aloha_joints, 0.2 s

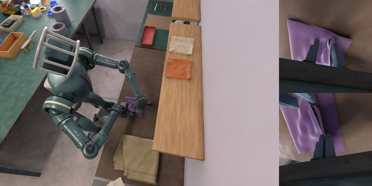R joints 77 39 -92 116 68 -60 83, 420 -35 810, 21 40 -89, 0 -91 -41, 2. L joints 91 -4 -106 55 97 -91 -121, 509 -6 814, -9 22 -97, 0 -97 -22, 30. Torso joints 305. Base. Camera 598 -537 1929, -9 52 -85, 99 17 0
[1.580, -0.076, -1.845, 0.961, 1.701, -1.595, -2.114, 0.27, 1.344, 0.676, -1.601, 2.032, 1.194, -1.049, 1.452, 0.02, 0.305, 0.000, 0.000, 0.000]

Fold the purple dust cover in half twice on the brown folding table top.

[1.577, -0.070, -1.837, 0.959, 1.706, -1.589, -2.123, 0.27, 1.342, 0.679, -1.601, 2.034, 1.192, -1.049, 1.451, 0.00, 0.305, 0.000, 0.000, 0.000]
